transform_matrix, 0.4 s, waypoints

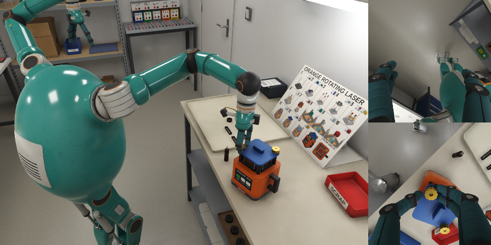R 218 -597 183, 0 0 -100, 98 17 0, 28, tips 0 -23 145, 12 22 147, -12 22 147. L 300 300 390, 0 0 -100, 0 -100 0, 126, tips 0 75 145, 12 -74 147, -12 -74 147. Base. Camera -486 -869 772, 67 49 -55, 57 -82 -3
right matrix: -0.174 0.985 -0.003 0.218 0.985 0.174 -0.002 -0.597 -0.002 -0.004 -1.000 0.183; gripper: 0.028; thumb: 0.000 -0.023 0.145; index: 0.012 0.022 0.147; middle: -0.012 0.022 0.147
left matrix: 1.000 0.000 -0.002 0.300 0.000 -1.000 -0.001 0.300 -0.002 0.001 -1.000 0.390; gripper: 0.126; thumb: 0.000 0.075 0.145; index: 0.012 -0.074 0.147; middle: -0.012 -0.074 0.147
base: 0.000 0.000 0.000

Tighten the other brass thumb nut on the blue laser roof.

right matrix: -0.878 0.479 -0.008 0.219 0.479 0.878 0.001 -0.598 0.007 -0.003 -1.000 0.183; index: 0.012 0.022 0.146
left matrix: 1.000 0.000 -0.001 0.300 0.000 -1.000 -0.001 0.300 -0.001 0.001 -1.000 0.391
